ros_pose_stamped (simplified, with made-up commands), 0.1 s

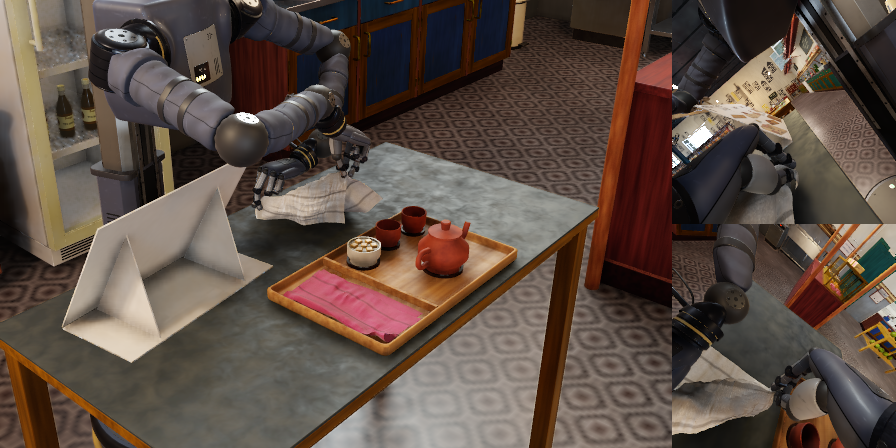R 409 107 939, 0 0 -100, 36 93 0, 0, tips 16 41 123, 26 50 126, 6 53 123, -10 43 56, -22 42 51. L 205 61 837, -20 -52 -83, 30 77 -56, 0, tips 14 -39 125, 24 -50 126, 8 -48 125, -10 -43 56, -22 -42 51. Base. Camera 1073 -1495 1710, -35 81 -46, 92 40 0
right_pose: {position: {x: 0.4089, y: 0.1068, z: 0.9388}, orientation: {x: 0.181, y: 0.983, z: 0.001, w: 0.002}}
right_gripper: {position: 0.0000}
right_thumb: {thumb_x: 0.0159, thumb_y: 0.0409, thumb_z: 0.1232}
right_index: {index_x: 0.0261, index_y: 0.0500, index_z: 0.1256}
right_middle: {middle_x: 0.0063, middle_y: 0.0526, middle_z: 0.1231}
right_ring: {ring_x: -0.0104, ring_y: 0.0427, ring_z: 0.0559}
right_little: {little_x: -0.0219, little_y: 0.0416, little_z: 0.0506}
left_pose: {position: {x: 0.2048, y: 0.0611, z: 0.8369}, orientation: {x: -0.174, y: -0.940, z: 0.288, w: 0.054}}
left_gripper: {position: 0.0000}
left_thumb: {thumb_x: 0.0139, thumb_y: -0.0392, thumb_z: 0.1246}
left_index: {index_x: 0.0238, index_y: -0.0498, index_z: 0.1256}
left_middle: {middle_x: 0.0077, middle_y: -0.0478, middle_z: 0.1253}
left_ring: {ring_x: -0.0100, ring_y: -0.0432, ring_z: 0.0558}
left_little: {little_x: -0.0218, little_y: -0.0421, little_z: 0.0510}
base: {forward: 0.0000, left: 0.0000, turn_left: 0.000}

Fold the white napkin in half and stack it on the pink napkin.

right_pose: {position: {x: 0.4046, y: 0.0995, z: 0.9367}, orientation: {x: 0.178, y: 0.984, z: 0.000, w: 0.002}}
right_thumb: {thumb_x: 0.0167, thumb_y: 0.0546, thumb_z: 0.1179}
right_index: {index_x: 0.0204, index_y: 0.0388, index_z: 0.1216}
right_middle: {middle_x: 0.0059, middle_y: 0.0491, middle_z: 0.1215}
right_ring: {ring_x: -0.0105, ring_y: 0.0424, ring_z: 0.0560}
right_little: {little_x: -0.0214, little_y: 0.0414, little_z: 0.0509}
left_pose: {position: {x: 0.2022, y: 0.0519, z: 0.8311}, orientation: {x: -0.170, y: -0.936, z: 0.303, w: 0.053}}
left_thumb: {thumb_x: 0.0170, thumb_y: -0.0618, thumb_z: 0.1154}
left_index: {index_x: 0.0202, index_y: -0.0380, index_z: 0.1208}
left_middle: {middle_x: 0.0048, middle_y: -0.0381, middle_z: 0.1198}
left_ring: {ring_x: -0.0101, ring_y: -0.0429, ring_z: 0.0558}
left_little: {little_x: -0.0214, little_y: -0.0418, little_z: 0.0511}
